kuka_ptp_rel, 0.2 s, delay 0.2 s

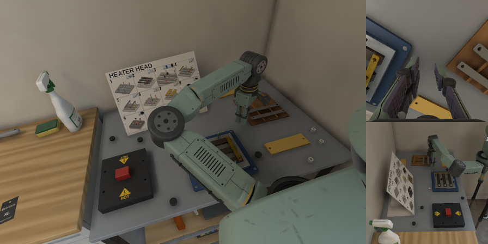R joints -43 110 77 111 66 95 76, 640 -125 923, -1 0 -100, 54 -84 -1, 26. Torso joints 578. Base. Camera 160 205 1459, 71 -10 -69, -25 -96 -11

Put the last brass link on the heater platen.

PTP_REL {A1 7.26, A2 0.54, A3 4.14, A4 -9.23, A5 0.47, A6 -0.41, A7 -7.95}
